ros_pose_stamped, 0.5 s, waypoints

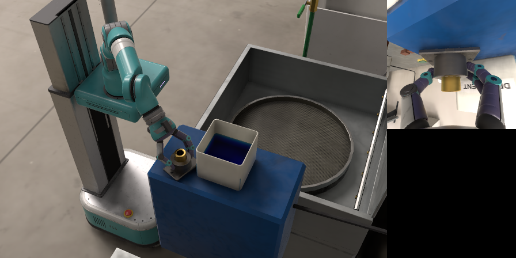R 532 -399 1155, 66 -25 -71, 36 93 1, 50, tips 0 -35 122, 10 30 123, -10 30 123. Camera 930 -1085 2112, -31 61 -73, 90 42 -4
pose: {position: {x: 0.5324, y: -0.3987, z: 1.1548}, orientation: {x: 0.172, y: 0.907, z: -0.068, w: 0.377}}
gripper: {position: 0.0502}
thumb: {thumb_x: 0.0000, thumb_y: -0.0346, thumb_z: 0.1222}
index: {index_x: 0.0097, index_y: 0.0304, index_z: 0.1231}
middle: {middle_x: -0.0097, middle_y: 0.0296, middle_z: 0.1230}

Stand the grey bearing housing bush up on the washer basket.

pose: {position: {x: 0.5215, y: -0.3781, z: 1.1980}, orientation: {x: 0.172, y: 0.906, z: -0.070, w: 0.380}}
gripper: {position: 0.0356}
thumb: {thumb_x: 0.0000, thumb_y: -0.0057, thumb_z: 0.1142}
index: {index_x: 0.0097, index_y: 0.0063, index_z: 0.1170}
middle: {middle_x: -0.0097, middle_y: 0.0066, middle_z: 0.1169}
